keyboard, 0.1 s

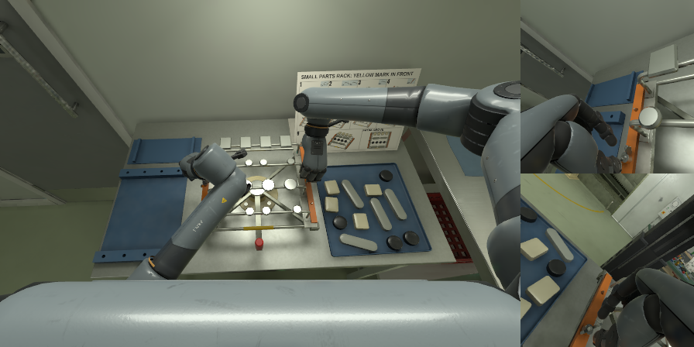R 154 619 355, -12 99 0, 1 0 -100, 5, tips 17 31 124, 25 62 125, 6 44 75, -13 40 67. L -180 617 341, -8 99 -8, 71 0 -71, 5, tips 17 -31 124, 25 -61 125, 6 -44 75, -13 -40 67. Base. Head 0 60. Camera 752, 0 87 50, 100 0 0

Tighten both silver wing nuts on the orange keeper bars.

R> x1 L> f1
